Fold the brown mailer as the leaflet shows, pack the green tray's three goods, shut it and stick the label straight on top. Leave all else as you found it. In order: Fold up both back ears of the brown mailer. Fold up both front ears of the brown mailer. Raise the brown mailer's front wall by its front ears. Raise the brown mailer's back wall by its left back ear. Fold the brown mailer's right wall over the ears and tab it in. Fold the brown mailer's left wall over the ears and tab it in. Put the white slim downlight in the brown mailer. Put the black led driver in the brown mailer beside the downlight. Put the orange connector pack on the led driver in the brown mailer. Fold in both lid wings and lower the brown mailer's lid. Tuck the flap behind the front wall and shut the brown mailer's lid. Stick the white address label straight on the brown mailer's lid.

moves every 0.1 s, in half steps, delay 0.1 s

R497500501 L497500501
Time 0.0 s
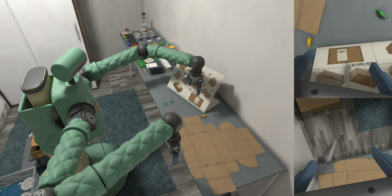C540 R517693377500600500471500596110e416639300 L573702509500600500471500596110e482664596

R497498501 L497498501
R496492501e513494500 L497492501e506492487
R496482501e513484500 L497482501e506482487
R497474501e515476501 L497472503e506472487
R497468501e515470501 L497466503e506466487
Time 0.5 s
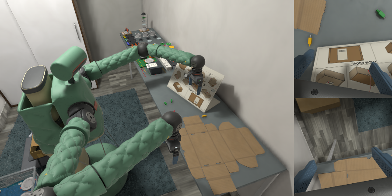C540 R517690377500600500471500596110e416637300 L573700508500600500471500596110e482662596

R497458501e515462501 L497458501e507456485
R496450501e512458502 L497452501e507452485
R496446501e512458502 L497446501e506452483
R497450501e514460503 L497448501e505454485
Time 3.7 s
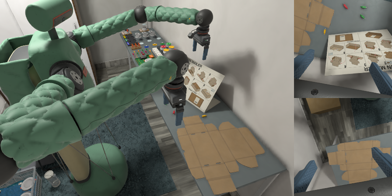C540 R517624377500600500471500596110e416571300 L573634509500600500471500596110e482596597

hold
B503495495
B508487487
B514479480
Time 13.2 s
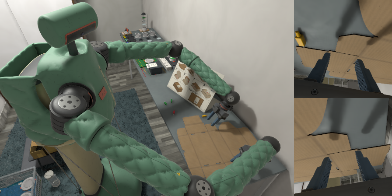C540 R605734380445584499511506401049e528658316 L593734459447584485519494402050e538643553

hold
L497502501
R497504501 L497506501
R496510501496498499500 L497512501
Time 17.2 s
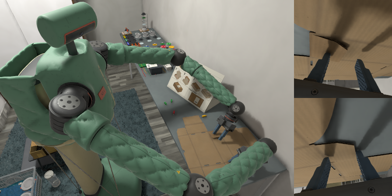C540 R605739382445583500511507401051e529661319 L598738432451581468529480406050e542652538

R494454536528518503500
R492464548524514504500e500508506
R488480559514508503500e511506523
R487498571e517510537
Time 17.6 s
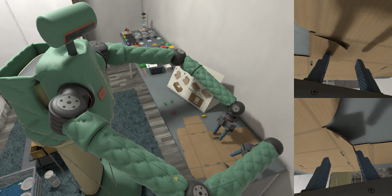C540 R605729386444581517500521402052e527661315 L598738432451581468529480406050e542652538

R485518577
R485542575506498500500
R487564565
R490558543
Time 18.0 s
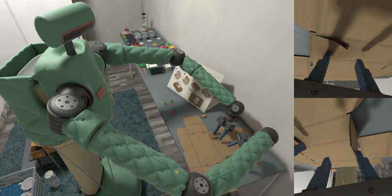C540 R603728400444581517500520402049e530661322 L598738433452582467528479406049e542652538

R494536523503500497500
R493532515
R495524509499500497500
R496514507
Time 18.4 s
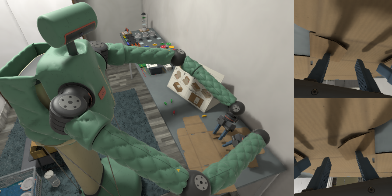C540 R602738406444581518500522402049e530667326 L598738433451581468529480406050e542652538

R496514505
hold
hold
R496506505 L497510501
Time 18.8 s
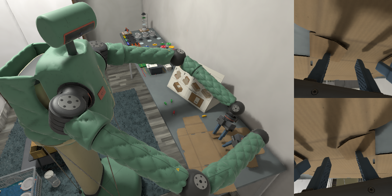C540 R602738406444581517500521402049e530667326 L598738433452581468529480406050e542652538

R495498503e509496511 L497500503
R497482497501498498500e509484505 L495484509500502500500
R497466489496496499500 L494468517503504499500
R498458474492494497500 L490458530509506499500
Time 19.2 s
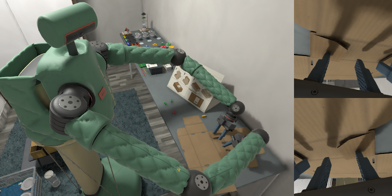C540 R602737405444581517501521402049e530666325 L598737433451581468528480406050e542651539

R497462459487490496500 L485462544515508501500e511464493
R494482449481488494500 L477484549517512499500e509468492
R486500449482488490500 L471502549519512494500
R467510455489492477500 L454510535517508480500
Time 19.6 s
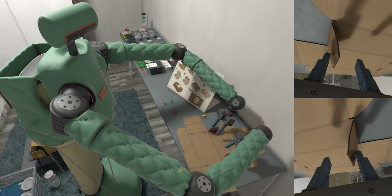C540 R602730397446584505508511401049e530659320 L595730441450584479522489403050e542643543

R445506469499496466500e458488418 L438506515513504468500
R434504478504498463500e449490413 L429502504508502463500
R436502478505500461500 L429502504506502462500
R443506481505500461500 L439506507506500464500e492468525
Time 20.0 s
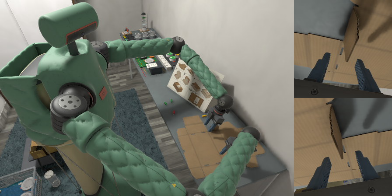C540 R592731389465594500513505401049e520656302 L583732445467594489517495402050e539635553

R450508479506500464500 L446510509506500464500e494470517
R455510478508500465500 L451510513506500464500e496472511
R455510476508500465500 L451510513506500464500e497478509
R457506477506500464500 L451506513506500462500e495488509
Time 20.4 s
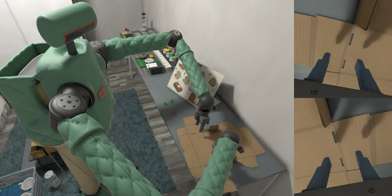C540 R580733384493600505515506401049e506655285 L571733447495600494515495401050e536627560

R455506478506500462500 L449506513505500461500e495498509
R455504478506500462500 L450504511505502461500e499500502
R455510478506500464500 L449510513506502464500
R459502478506500462500 L454502512506500464500
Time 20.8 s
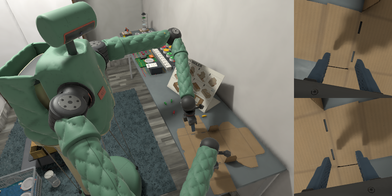C540 R571734379521597509517506402049e490655271 L560734449523597497513494401050e535626563

R458504480508500465500 L454504512506500464500
R462504481506500470500 L459504509504500470500
R471502486504500476500 L468504508502500475500
R482502492503500484500 L478502508501500484500
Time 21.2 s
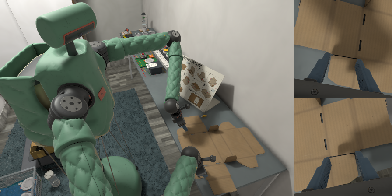C540 R562734374545588514518506402049e475656262 L550734451547588501512495401050e535630563

R489502496501500490500 L485504506501500490500
R494500500
hold
R497500501
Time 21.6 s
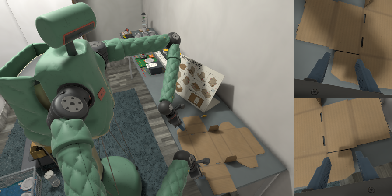C540 R560734373553584515519506402049e469657260 L547734452555584501511494401050e535633563

hold
R497502501
R497508501 L497508501503498499500
R497516501 L499518504504496499500
R499528504 L499532504508496501500
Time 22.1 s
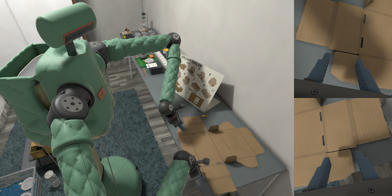C540 R559734373553584515519506402049e469657259 L547734452555584502512495401050e535634562

R498536506 L499538504510494501500
R497532508 L499534504510494501500
R496522511 L499524504506496502500e511502474
R495508515 L499516504504498501500
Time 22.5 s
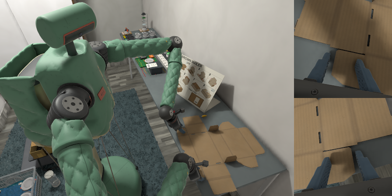C540 R559741373553584515519506402049e470660261 L548741452554584510516502401050e537638556

R494500517
R496490513504498501500
R496476513508494503500
R494462517516490503500
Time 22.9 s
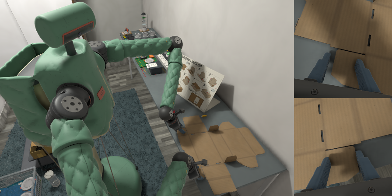C540 R559740375553584515519506402051e471661262 L548741452554583511517502401050e538637555

R492456525522486503500 L499516504
R490458537525484502500
R488466549525484502500
R488480561
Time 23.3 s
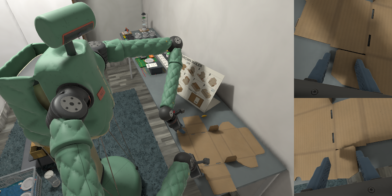C540 R558732377549582529526518405052e468655258 L548741452554583511517502401049e538637556

R488500568506498502500
R488522572
R488542572
R490562562506498506500 L499516504503500503500
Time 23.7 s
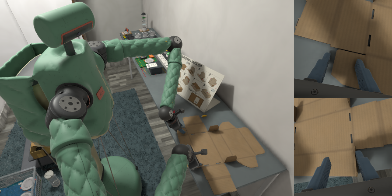C540 R556725388550580533529520406049e472657261 L547741452554583511517502401050e538637555

R494578544
R498582518
R497548514501500503500 L498514506503500503500
R492522510 L497512501496506501500
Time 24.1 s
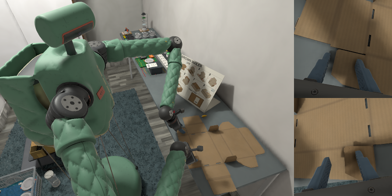C540 R555736398548580535529522407049e478667268 L548741452554584510517501401050e538637556

R493514508497502501500 L499510497488512498500
R493514508 L499510491490510499500
L499506485
L498500480
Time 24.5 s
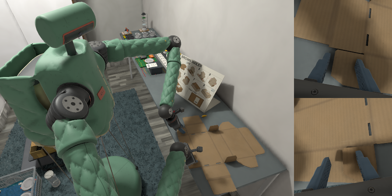C540 R556738399549581532529520406050e479668269 L548741452555583502512495401049e536638560

L499490483497502501500
L498474487490506499500
L498458482482512498500
L499454472473518497500
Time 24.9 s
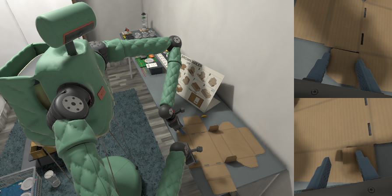C540 R556738399549581532529520406050e479668269 L548739449555583500511493401052e536637560

L500458462470518496500
L505470449478512497500
L506490437
L510508427e531504441
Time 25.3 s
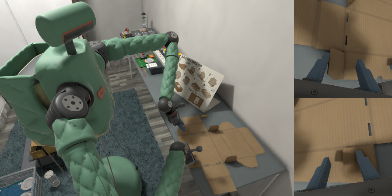C540 R555738399550581532529519406051e478668269 L548729445556581484501480402053e533633566

L510532427e527518444
L508556437492502504500e519542449
L507576454e511554460
L503582480
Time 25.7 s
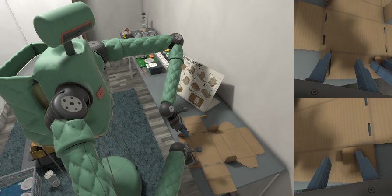C540 R555738398550580533529520406049e479668269 L550726429558580483499480402046e540633551

L503558492
L497526495497498501500
L493516496
L493516496
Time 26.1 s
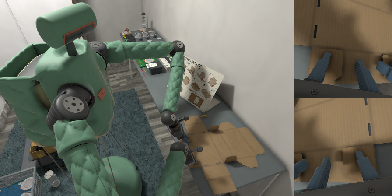C540 R556738399549581532529520406050e479668269 L551738426556581483501479402050e541641547

hold
hold
R492508506 L494510498
R492500506 L494502500
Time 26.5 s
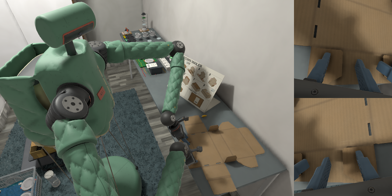C540 R555738399550581532529520406050e479668269 L551738426557580484501480402050e541642546

R493486502 L492486504499500504500
R496470494499502502500 L492470512501498503500
R501462479494506500500 L494460525506494502500
R503466467488508498500 L493466540512490502500
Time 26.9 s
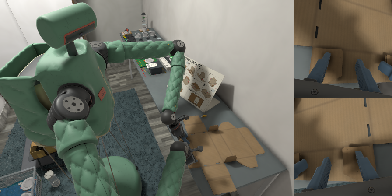C540 R555735398549581532528520406049e478667268 L551735427556581485501481402050e541639548

R508480458484510499500 L492482550516488501500
R513496456482512498500 L493504552518486498500
R529508465482510502500e523484508 L495516540518488485500e511498474
R542514481487508508500 L494522523513492473500e515514456
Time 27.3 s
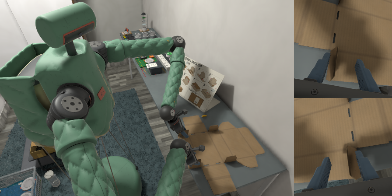C540 R557730389552583519521509403049e478663266 L549731436557582498510491401050e541634549

R551514494490506511500 L494524513511494466500
R549512499492504512500 L492522510509494467500
R540508501492502510500 L493516508507496473500
R531506502493502508500 L494512506506498477500
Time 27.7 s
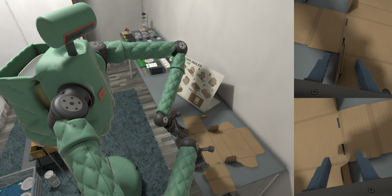C540 R567733386546588510516503401049e486661271 L549735440573568508514497401050e543640540

R518506502 L494510504503498484500
R509504503497500503500 L494508504501498490500
R504502501 L497504503
R501500503500500500500
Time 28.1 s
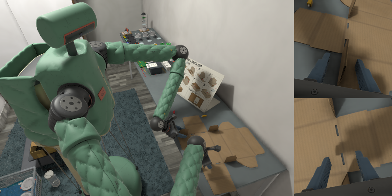C540 R573734386542591507515500401049e491661274 L548737441581558511515498401050e544644535

hold
hold
L499502502500500500460
L499502502500500500460
L497502501500500500460
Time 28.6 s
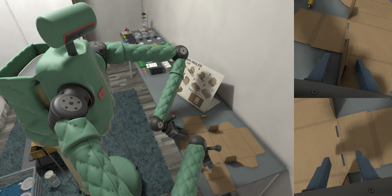C540 R573734386542591507515500401049e491661274 L548737441581558512515498401050e544644535

L497500501500500500462
hold
hold
hold
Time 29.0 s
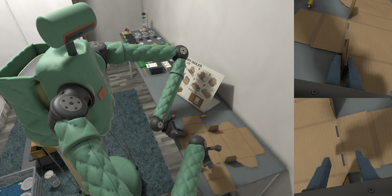C540 R573734386542591507515500401049e491661274 L548737441581558512515499401006e544644535

hold
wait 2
L499502502498500506500
L501500503498500512500
L503498503497500522500
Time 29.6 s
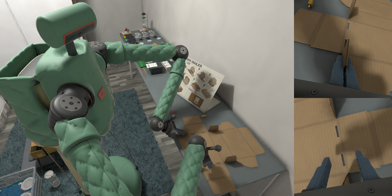C540 R573734386542591507515500401049e491661274 L548737441580559511515498401002e544644536

L505496504495500532500
L507494504494500538500
L507494504494500538500e490460541
L509494503494500538500e492458535
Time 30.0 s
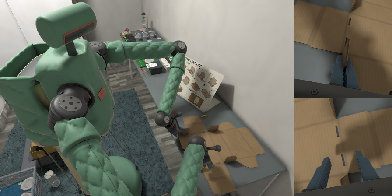C540 R573734386542591507515500401049e491661274 L549735441566575509515499401002e542639544

L509496503494498538500e492466531
L509496503493498540500e490474530
R497500501 L509496503495500540500
L509498503495500540500
